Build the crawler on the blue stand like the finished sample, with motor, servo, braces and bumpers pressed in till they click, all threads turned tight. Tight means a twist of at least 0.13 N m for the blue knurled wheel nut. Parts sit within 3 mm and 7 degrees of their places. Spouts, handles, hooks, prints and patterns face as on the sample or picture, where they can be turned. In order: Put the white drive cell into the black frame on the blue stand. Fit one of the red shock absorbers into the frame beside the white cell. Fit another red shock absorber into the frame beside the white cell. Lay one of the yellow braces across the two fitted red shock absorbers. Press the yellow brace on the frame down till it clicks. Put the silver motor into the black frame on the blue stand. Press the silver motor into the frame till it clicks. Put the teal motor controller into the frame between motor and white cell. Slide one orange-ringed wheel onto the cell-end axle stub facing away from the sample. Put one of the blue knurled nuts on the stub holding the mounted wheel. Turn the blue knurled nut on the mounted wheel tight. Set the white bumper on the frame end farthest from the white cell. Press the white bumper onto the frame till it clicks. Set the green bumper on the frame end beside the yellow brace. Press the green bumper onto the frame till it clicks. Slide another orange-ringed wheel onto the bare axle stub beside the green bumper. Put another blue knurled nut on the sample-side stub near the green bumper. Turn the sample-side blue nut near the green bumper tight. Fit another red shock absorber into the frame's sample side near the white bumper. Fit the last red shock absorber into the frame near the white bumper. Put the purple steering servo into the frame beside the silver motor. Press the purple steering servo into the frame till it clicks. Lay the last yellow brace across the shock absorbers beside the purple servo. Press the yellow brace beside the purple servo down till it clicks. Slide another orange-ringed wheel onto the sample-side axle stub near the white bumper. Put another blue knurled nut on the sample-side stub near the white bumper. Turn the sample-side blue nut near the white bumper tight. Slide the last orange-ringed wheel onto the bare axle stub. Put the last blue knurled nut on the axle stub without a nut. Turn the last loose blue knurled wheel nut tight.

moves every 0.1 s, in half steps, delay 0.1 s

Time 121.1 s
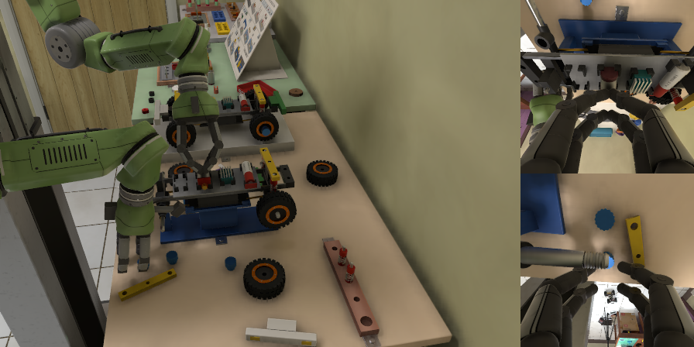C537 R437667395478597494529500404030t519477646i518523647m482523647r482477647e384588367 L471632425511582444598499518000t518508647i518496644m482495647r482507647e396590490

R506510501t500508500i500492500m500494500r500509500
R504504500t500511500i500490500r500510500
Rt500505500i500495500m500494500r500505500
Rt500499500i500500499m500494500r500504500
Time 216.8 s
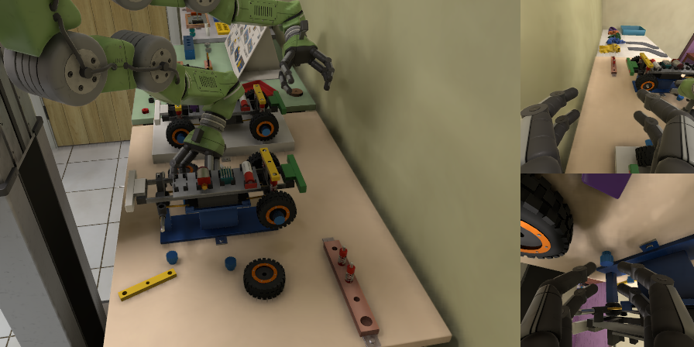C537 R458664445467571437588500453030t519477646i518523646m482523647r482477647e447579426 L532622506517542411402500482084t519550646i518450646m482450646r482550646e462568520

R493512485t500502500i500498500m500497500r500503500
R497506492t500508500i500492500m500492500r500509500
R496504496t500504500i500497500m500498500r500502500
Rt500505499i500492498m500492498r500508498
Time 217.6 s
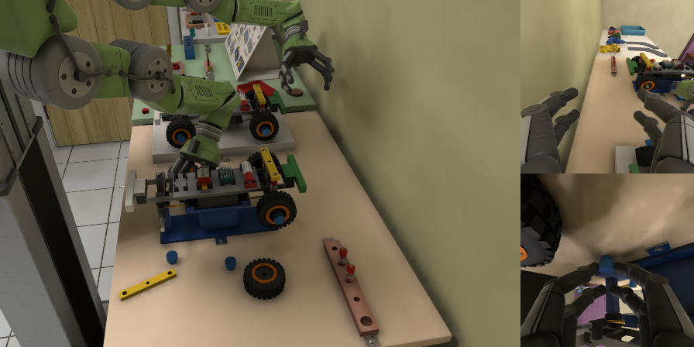C537 R457667443467571437588500453016t519483646i518515645m482506642r482495642e446581425 L532622506517542411402500482084t519550646i518450646m482450646r482550646e462568520

Rm500487494
hold
Ri500477490
R498498498
R498492498
R498484500
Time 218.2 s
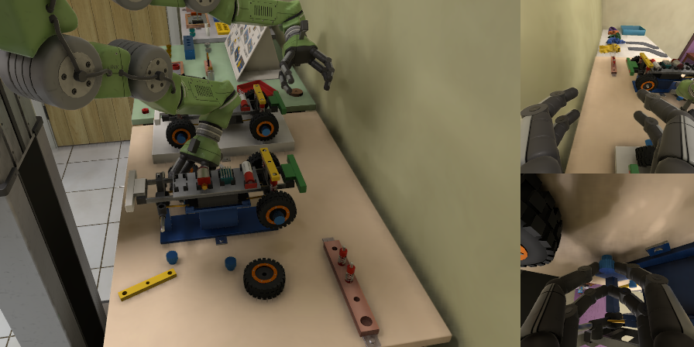C537 R457666443467571437588500453016t519484646i518516646m482506642r482495642e446580424 L532622506517542411402500482084t519550646i518450646m482450646r482550646e462568520

R501474510502498500500e500490504
R502466524504494500500e499486510
R504468545516480503500
R505476557528464506500
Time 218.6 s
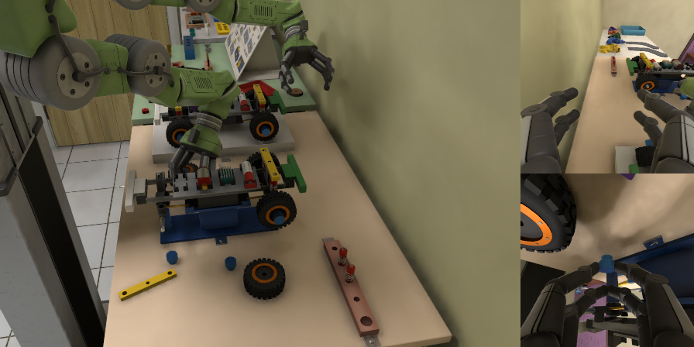C537 R458660450472575440593505463016t519484646i518516646m482506642r482495642e445578425 L532622506517542411402500482084t519550646i518450646m482450646r482550646e462568521

R505482559538450507500
R503488553540440505500
R502494546540432504500
R502496542536430499500e467544463 Le502498502
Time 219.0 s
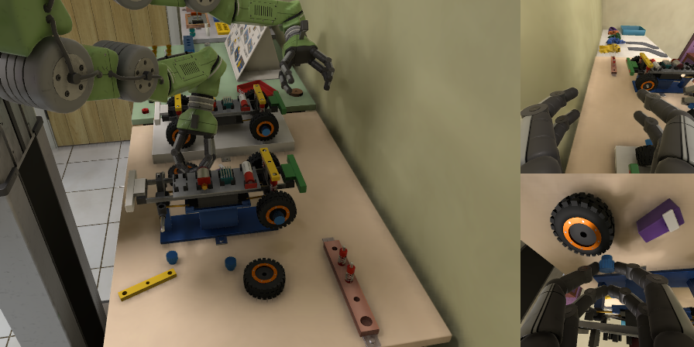C537 R459658461490588453599513503016t519484646i518516646m482506642r482495642e439582420 L532622506517542411402500482084t519550646i518450646m482450646r482550646e462568521

R502498542530428497500
R502498542525426492500
R506498545521424488500
R508500543517424485500
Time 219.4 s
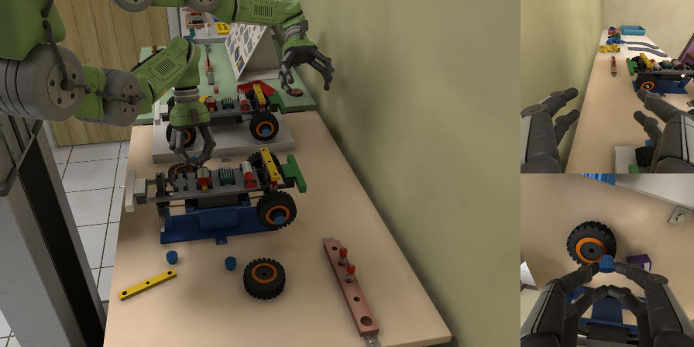C537 R461658471515595472583503555016t519484646i518516646m482506642r482495642e433590414 L532622506517542411402500482084t519550646i518450646m482450646r482550646e462568521

R512500541514424483500
R517500536508424479500
R523502532502426472500
R527502531499428470500
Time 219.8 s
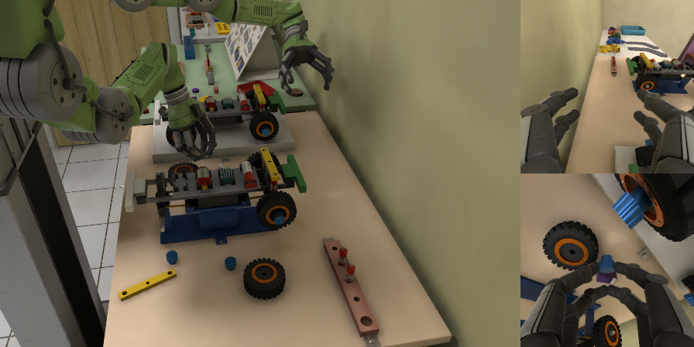C537 R467658481542591496535488593016t519484646i518516646m482506642r482495642e429596408 L532622506517542411402500482084t519550646i518450646m482450646r482550646e462568521

R532502523495432467500
R539502517493434463500
R549504510489438461500
R564504504487444461500
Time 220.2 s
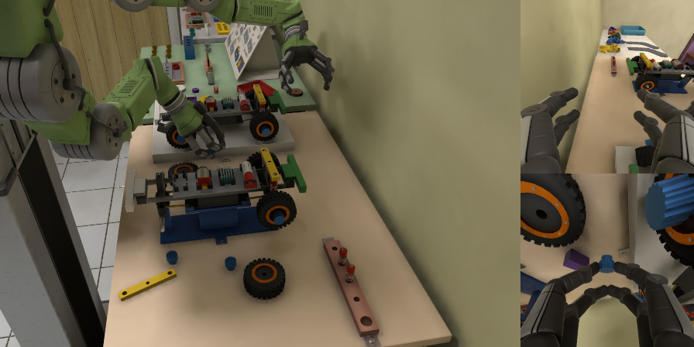C537 R475658486560579512491491599016t519484646i518516646m482506642r482495642e428600402 L532622506517542411402500482084t519550646i518450646m482450646r482550646e462568521

R589504492489460471500
R612506480494478481500
R623512475
R617520472
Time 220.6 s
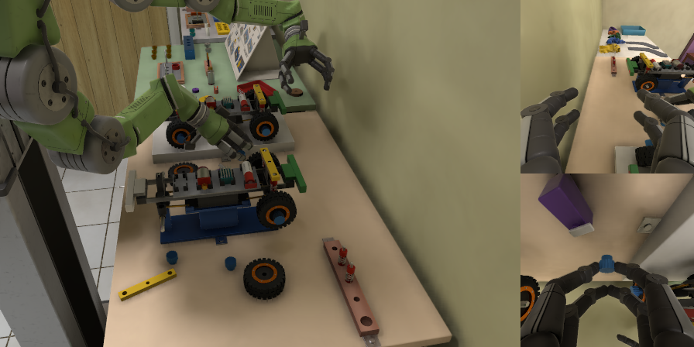C537 R497660483567571521471500596016t519484646i518516646m482506642r482495642e430602398 L532622506517542411402500482084t519550646i518450646m482450646r482550646e462568521

R586526477
R552530484500500500500
R523524490
R509516493t500513495i500482494m500490496r500510496
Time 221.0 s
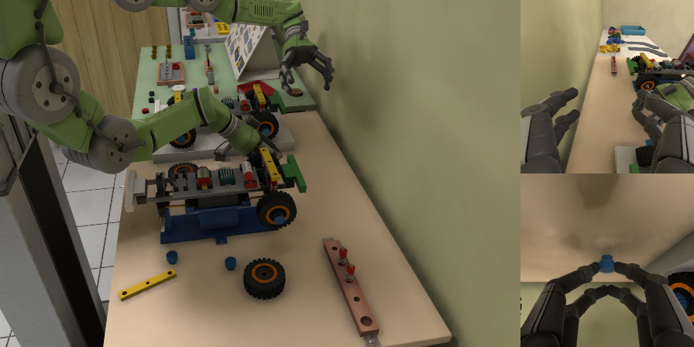C537 R510665481567571521470500595016t519484646i518516646m482506642r482495642e433602401 L532622506517542411402500482084t519550646i518450646m482450646r482550646e462568521

R501510494t500504499i500494499m500497499r500503499
Rt500499500i500501500m500501500r500499500
R500500498t500499500
Rt500498499i500501499m500502499r500498499
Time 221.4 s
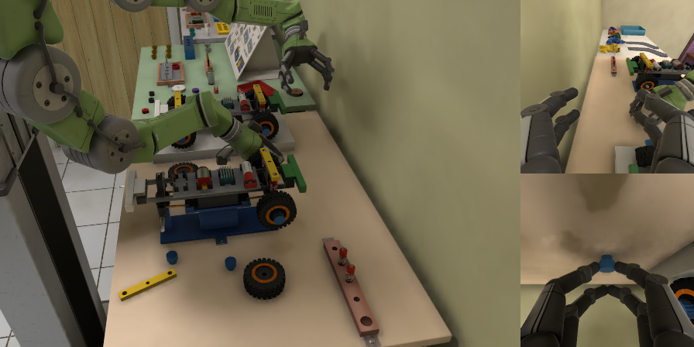C537 R510667480567571521470500596020t519482647i518518647m482507643r482493643e433602401 L532622506517542411402500482084t519550646i518450646m482450646r482550646e462568521

Rt500498500i500502500m500502500r500498500
Rt500497500i500502500m500502500r500498500
Rt500498500i500502500m500502500r500498500
R498496498t500499500i500501500m500507502r500493502 L496500496t500497500i500503500m500503500r500497500
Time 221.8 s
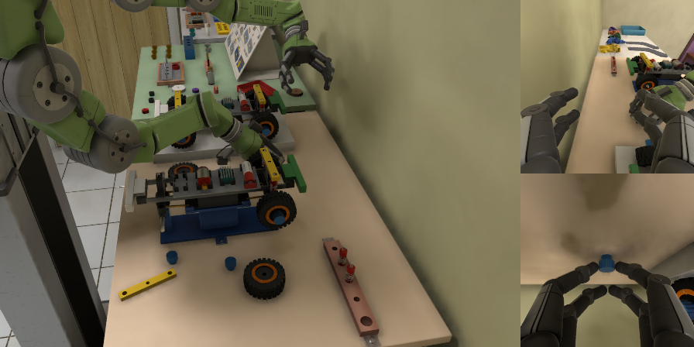C537 R510667480567571521471500596024t519479646i518520646m482509643r482491642e433602401 L532622506517542411402500482084t519550646i518450646m482450646r482550646e462568521

R496484498m500509503r500491503 L491506489502500502500t500492500i500509500m500509500r500491500e493516491
R494466495t500502500i500498500m500504503r500495504 L484514480505500507500t500488500i500512500m500513500r500488500e482528480
R489434491500502502500t500504500i500496500m500500502r500499503e499492494 L475522468517498518500i500512500m500513500r500488500e473532464
R483408482497502508500t500504500i500496500e492492481 L471528459527494531500t500494500i500512500m500512500r500488500e468528451
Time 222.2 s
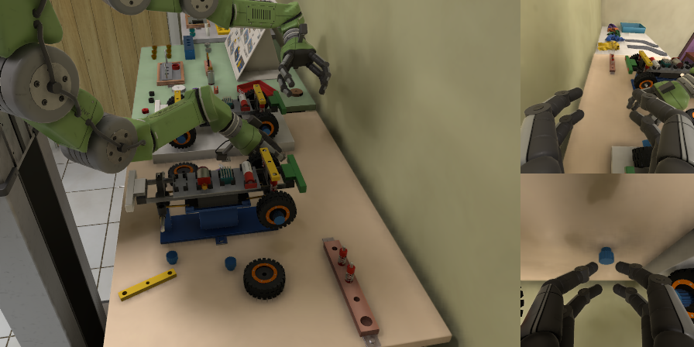C537 R509659480567571520471500596022t519481646i518519646m482515646r482484646e432601399 L529626503514548414402495481063t519540646i518460647m482460646r482540646e458573516

R479390466496504520500t500504500i500496500m500497500r500504500e495498490 L470530455540488544500t500493500i500512500m500512500r500488500e471514441
R473384447493506532500t500504500i500496500m500496500r500505500e501502494 L470528457552484551500t500489500i500512500m500512500r500488500e479502440
R464398427493506538500t500504500i500496500r500505500e504500500 L471526459558482553500t500488500i500511500m500510500r500489500e487496439
R460420410491508539500t500504500i500496500m500496500r500505500 L473528460560480551500t500489500i500505500m500505500r500495500
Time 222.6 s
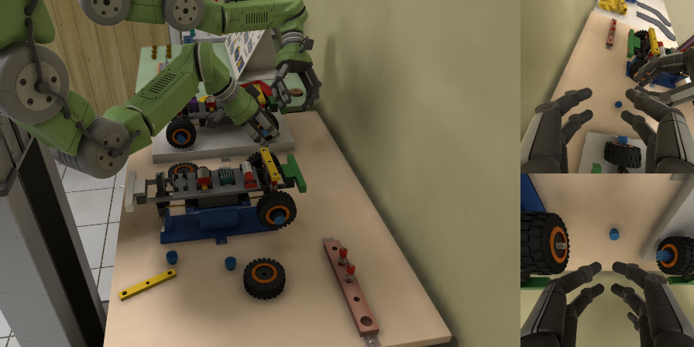C537 R502635467549586515475497597011t519487646i518514646m482511646r482489647e431601395 L522634494497581441413469461037t519527647i518475647m482475646r482525647e453574503

R457446394488508541500t500504500i500496500m500496500r500505500 L475530460560476547500t500495500i500504500m500504500r500496500
R456466382488508541500t500504500i500496500m500496500r500505500 L475532460562474546500t500497499i500505499m500505499r500495499
R453482375489508537500t500504500i500496500m500496500r500505500 L473534460567472542500t500489496i500519494m500519494r500481494
R455494378489508533500t500504500i500495500m500496500 L473534462569472536500t500496499i500506499m500505499r500494499
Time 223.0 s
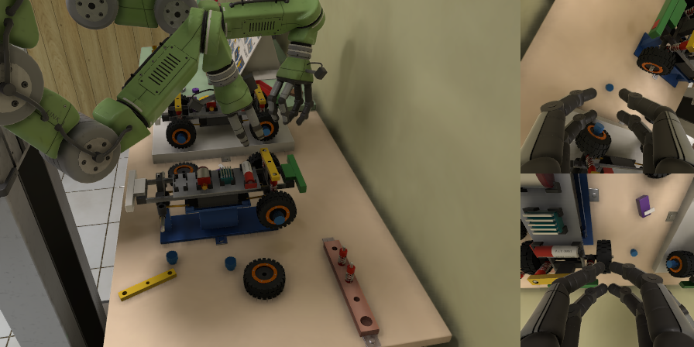C537 R493629446528596508480498598003t519491646i518510646m482508646r482494647e427597388 L517641488478595476432467434024t519522645i518481645m482481645r482519645e454572491

R462506402490506523500t500504500i500495500m500496500 L473538462569472532500t500501501i500496501m500496501r500504501
R474512433t500504500i500495500 L473542464568472528500
R485514465498502504500t500507497i500489495m500487495r500514494 L473546469557478519500m500493502
R493516485t500518490i500473484m500472484r500529483 L474546476541486512500
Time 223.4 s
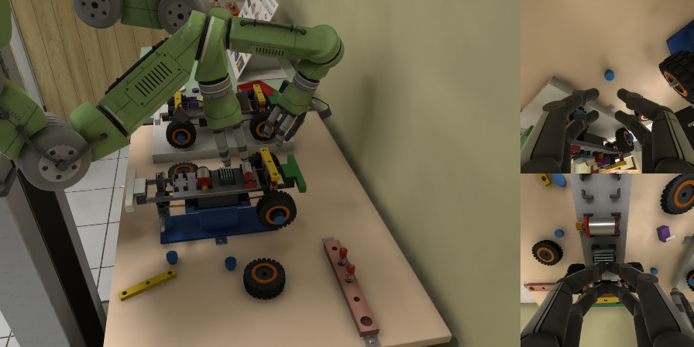C537 R487631430518598504483499598000t519494647i518506647m482506647r482494647e420595382 L511650481460590515451493413028t519522646i518478646m482478646r482522646e462570479

R496514498t500514493i500480489m500479489r500522488 L481536486522492506500
R496512500t500506498i500491496m500489495r500510495 L488520497
R496512502t500501499i500497498m500495497r500505497 L494508501
R498512502m500495497r500504497 L496502502500500500500
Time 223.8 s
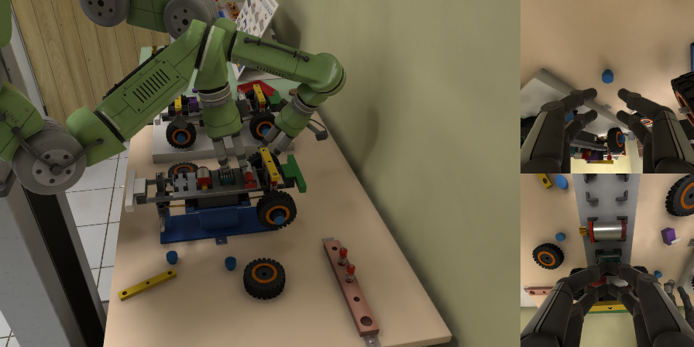C537 R487633430518598503483500599000t519494646i518506646m482506647r482494647e419596381 L508655480457587522454500411029t519522646i518477646m482478646r482523646e464572476

R498518500t500513493i500481489m500479488r500521487 L498500500
R498522500t500524485i500466477m500464475r500536474e489460491 Le486536503
Rt500530480i500459468m500458466r500543465
R496520498
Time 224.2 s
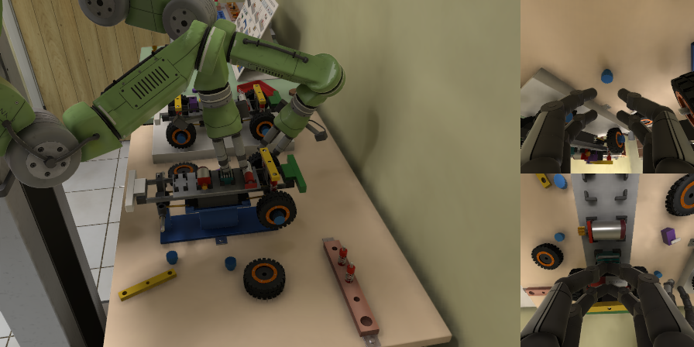C537 R487634430517598503483500599000t519496644i518505644m482505646r482495646e419590381 L508655480456587523454500411029t519522646i518477646m482478646r482523646e464573476

Ri500460469
Rm500458467 Le486528503
Re495504493 Le488528501
L498500500
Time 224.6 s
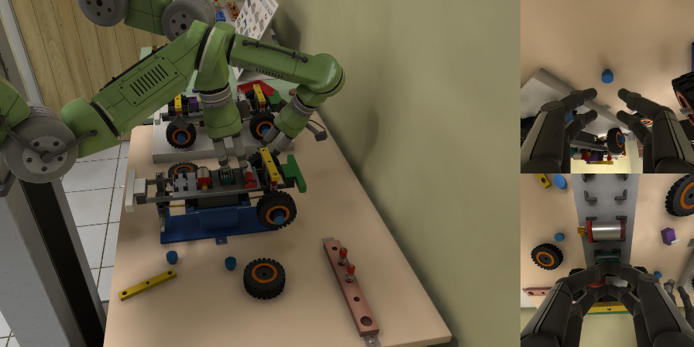C537 R487634430517598504483499599000t519497644i518505644m482505646r482496646e419590381 L508655480457587523454500411029t519522646i518477646m482478646r482523646e463576476

hold
R496518498498500500500r500542466
L498506502
L498514502
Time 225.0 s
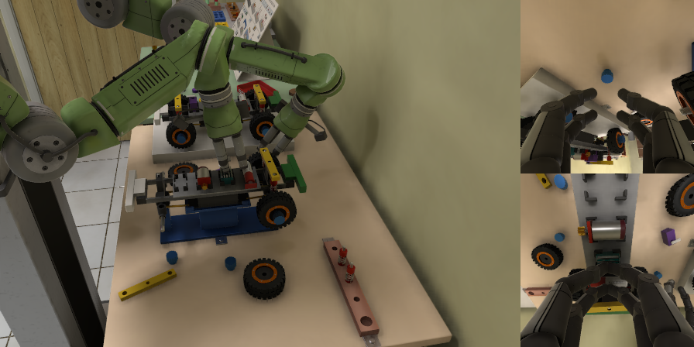C537 R487634430517599503483500598000t519496644i518505644m482505646r482496646e419590381 L508656480457587522454500411029t519522646i518477646m482478646r482523646e463577476

L494524503
L492534505
L489540507
L492538505500502498500
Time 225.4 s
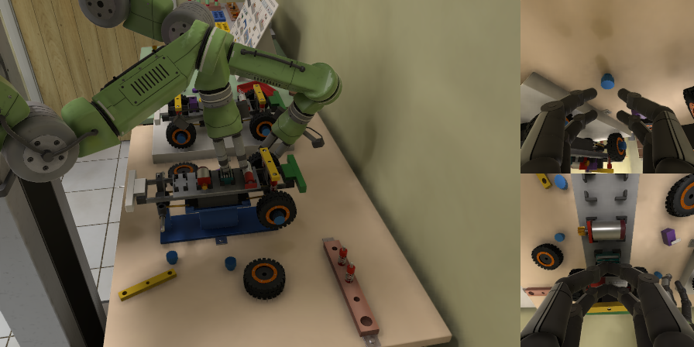C537 R487634430517599503483500599000t519496644i518505644m482505646r482496646e419590381 L506663481456587522454500411029t519522646i518477646m482478646r482523646e463579477

L492530503
L494520501t500498500i500502500m500502500r500498500
L498510500t500492500i500508500m500508500r500492500
Lt500499500i500502500m500502500r500498500
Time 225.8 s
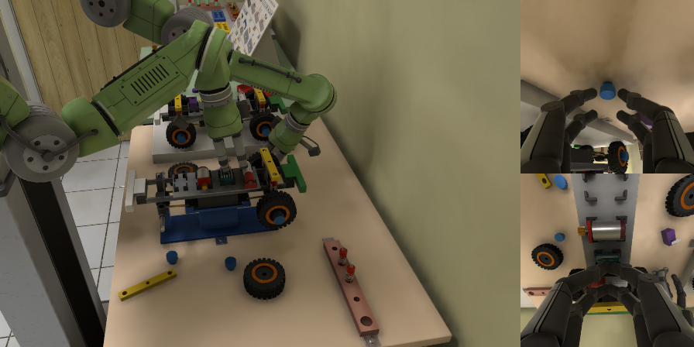C537 R487634430517599503483500599000t519496644i518505644m482505646r482496646e419590381 L505667481457587523454500411025t519520646i518479646m482479646r482521646e463581477

Lt500494498i500510497m500510497r500490497
Lt499500500i500499500m500503500r500497500
Lt500501501m500504501r500497501
Li500498501r500499502
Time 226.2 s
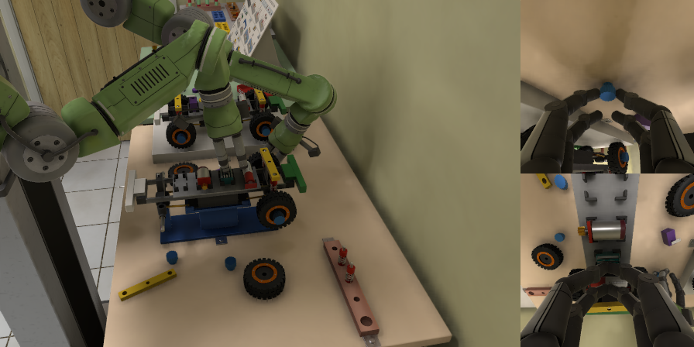C537 R487634430517599503483500599000t519496644i518505644m482505646r482496646e419590381 L505667481457587523453500411021t518519647i518481646m482485646r482515646e462581477

Lt500499500i500501500m500501500r500500501
Lt500491497i500512497m500510496r500490496
Lt500497500i500502500m500502500r500498500
Lt500498499i500502499m500502499r500498499
